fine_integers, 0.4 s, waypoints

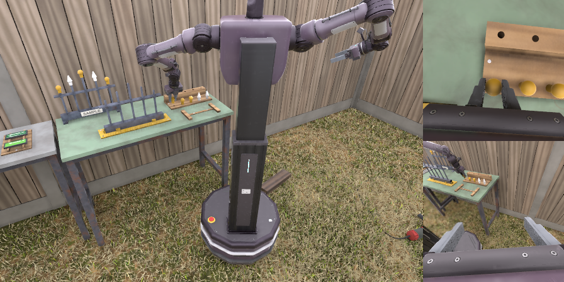R 265 -485 1184, 45 74 -50, 86 -52 0, 110. L 455 456 846, 31 19 -93, 51 -86 0, 27. Base. Camera -1188 164 1615, 83 1 -56, 1 -100 0
26505,-48506,118406,-20545,-11555,-11923,11000,45524,45550,84622,-28877,-7975,-5460,2734,0,0,0

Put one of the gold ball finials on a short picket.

26446,-48493,118430,-20547,-11559,-11929,11000,38154,55788,94458,-27109,-11669,-5045,0,9,5,1
